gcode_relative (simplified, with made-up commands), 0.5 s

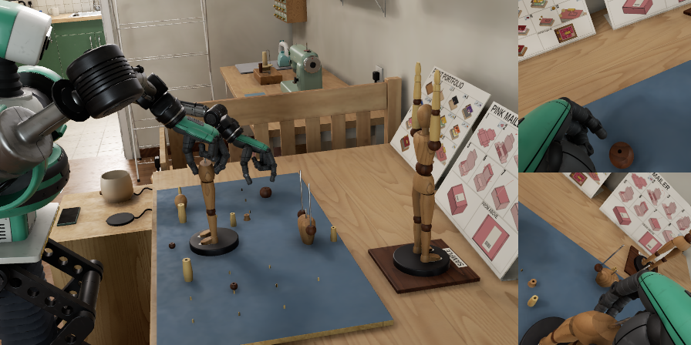R 439 6 210, 0 0 -100, 100 -3 0, 32, tips 15 22 124, 24 68 126, 7 69 126, -10 43 57, -22 41 52. L 600 268 62, 0 -34 -94, -100 0 0, 33, tips 15 -14 124, 15 -79 126, 6 -44 74, -10 -40 66, -21 -39 59. Base. Camera 385 -1270 679, 13 92 -36, 98 -16 -7

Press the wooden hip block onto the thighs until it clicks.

T1 G91 G1 X0.0 Y0.0 Z0.0 A0.0 B0.0 C0.0 S35.5
T1 M100 (thumb) -0.1 -8.1 1.2
T1 M100 (index) 1.1 7.8 1.6
T1 M100 (middle) 0.2 6.8 2.4
T1 M100 (ring) 0.1 1.0 -0.9
T1 M100 (little) -0.4 -0.2 -1.0
T2 G91 G1 X8.4 Y-10.7 Z-18.9 A0.0 B0.0 C0.0 S32.5
